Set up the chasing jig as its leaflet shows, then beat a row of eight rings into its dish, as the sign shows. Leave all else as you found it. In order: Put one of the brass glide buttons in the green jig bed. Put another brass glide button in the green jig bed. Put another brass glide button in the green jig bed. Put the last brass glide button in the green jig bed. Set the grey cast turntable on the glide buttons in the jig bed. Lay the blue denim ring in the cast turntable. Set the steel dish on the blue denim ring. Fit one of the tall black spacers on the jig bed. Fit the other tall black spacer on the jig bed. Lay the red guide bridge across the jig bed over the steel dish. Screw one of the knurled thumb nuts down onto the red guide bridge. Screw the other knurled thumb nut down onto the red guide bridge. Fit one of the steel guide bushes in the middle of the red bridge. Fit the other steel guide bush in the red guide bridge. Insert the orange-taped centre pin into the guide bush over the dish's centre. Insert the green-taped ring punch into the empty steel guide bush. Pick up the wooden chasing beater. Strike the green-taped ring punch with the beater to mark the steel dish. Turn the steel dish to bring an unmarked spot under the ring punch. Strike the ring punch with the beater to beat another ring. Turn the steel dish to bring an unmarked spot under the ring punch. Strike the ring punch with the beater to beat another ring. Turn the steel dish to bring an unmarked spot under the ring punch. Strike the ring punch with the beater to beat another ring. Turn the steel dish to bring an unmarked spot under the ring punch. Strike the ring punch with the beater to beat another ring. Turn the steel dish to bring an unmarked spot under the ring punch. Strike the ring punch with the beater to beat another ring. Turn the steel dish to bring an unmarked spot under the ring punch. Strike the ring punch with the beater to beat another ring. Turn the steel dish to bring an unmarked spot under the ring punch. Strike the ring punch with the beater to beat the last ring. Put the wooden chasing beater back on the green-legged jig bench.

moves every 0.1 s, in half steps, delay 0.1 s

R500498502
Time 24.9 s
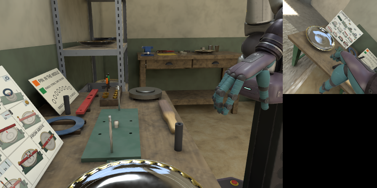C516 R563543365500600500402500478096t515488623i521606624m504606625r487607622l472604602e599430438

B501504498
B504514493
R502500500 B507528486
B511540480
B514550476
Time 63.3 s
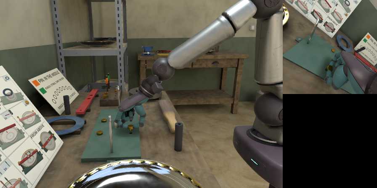C516 R490579411500600500400500499008t518530606i518562608m506545563r490542556l478542551e590477408

R500518504
R500520502
R502518502
R502514500
R502510502
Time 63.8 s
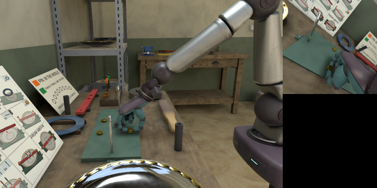C516 R489583411500600500400500499008t518530606i518562608m506545563r490542556l478542551e587478409

hold
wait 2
R502498500t499505498i501492496
R500496500t500502499i501497499
Rt500499500i500501500
R502494502t500496501i500503500
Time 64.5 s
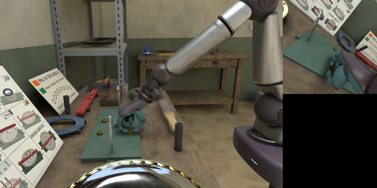C516 R489584411500600500400500499008t518530607i518562608m506545563r490542556l478542551e586478409

R502484502t499494501i499505500
R504472506t499492499i499510499m500499505r500500503l500499504
R520464522500502500500t499494499i499508499m500499506r500499504l500499503
R538460547500504500500i499504499m500500506r500500505l501498505
R553464586500508500500m500500506r500500504l500500503
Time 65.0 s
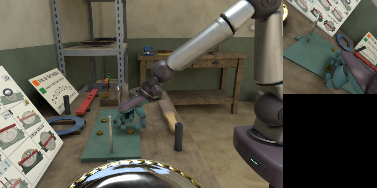C516 R490580412500600500400500499021t517522606i517572608m506544567r490542559l478541553e589477409

R554466620500512500500m500499505r500500503l500500503
R546472643500516500500m500499504r500500502l500500502
R535476652500520500500t500501500r500500502
R523480657500524500500l501500501e487502513
R511482660500526500500r500499501l501500501
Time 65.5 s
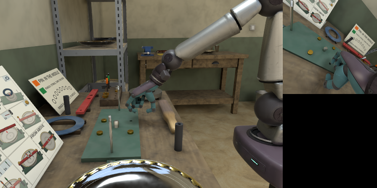C516 R500573437500600500400500509022t517521606i517573607m506543574r490542564l478540558e598475413

R499484659500526500500r500499501
R489488659502524500500l500499501
R479490660502524500500r500499501
R471492657502524500500
R463492656500524500500
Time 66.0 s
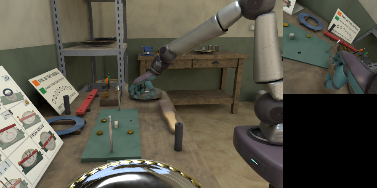C516 R499570471500600500404500527021t517522606i517573607m506543574r490541565l479539559e588478419

R455494652500524500500
R444496649500526502500
R436500644502526502500
R425502637502524502500
R417504631502524500500
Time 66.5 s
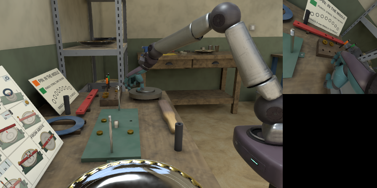C516 R488569504500600499410501545021t517522606i517573607m506543574r490540566l478539559e569488432

R406508618502520500500
R402512599502518502500
R415516567500512502500
R435514538500508502500
R463508515
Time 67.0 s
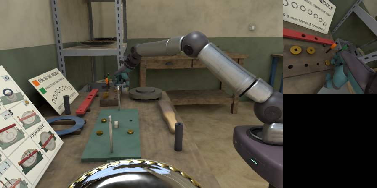C516 R469572528501600499418501557021t517522606i517573607m506543574r490540566l478539559e551512449

R484502503502502502500
hold
hold
hold
hold
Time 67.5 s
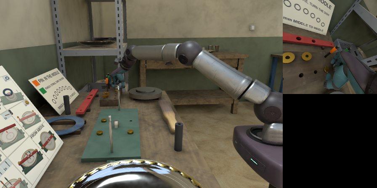C516 R464573531500600500419500559021t517522606i517573607m506543574r490540566l478539559e548518452

hold
R502496496
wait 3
R502514498t501505500i501495500
R502530500
R502536500i500496500
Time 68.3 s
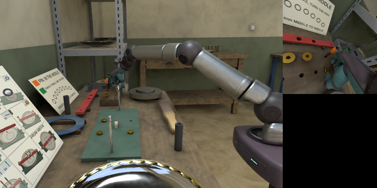C516 R464573530500600500419500559020t517523606i517572607m506543574r490540566l478539559e548517452

R502528500i500496501
R502514498t500501500i500496501
Rt500502500i501495500
Rt500503500i501495500
Rt500503500i500495500
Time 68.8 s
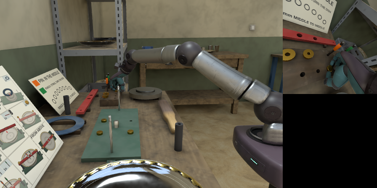C516 R464578530500600500419500559011t517528606i518564608m506543574r490540566l478539559e548518452

Rt500499500i499500500
R502502498t500502498i500497498m500500499r500500499
Rt501506497i501494497m500500497r500500497l501500497
R502500498t501509497i502492497
R502492498m500500497r500500497
